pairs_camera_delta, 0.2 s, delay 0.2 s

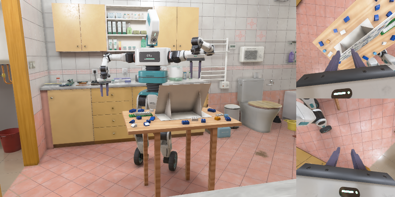R -432 -35 2117, 1 98 19, -80 12 -58, 46. L 358 -168 1612, 2 98 19, -94 -5 33, 46. Base. Camera 475, -1 -98 -19

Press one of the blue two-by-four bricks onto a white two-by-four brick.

R: position x=+0 y=+0 z=+0 | L: position x=+18 y=+1 z=+66 rotation rx=+0.3 ry=-9.6 rz=-0.9 | base forward=+0 left=+0 turn_left=+0.0
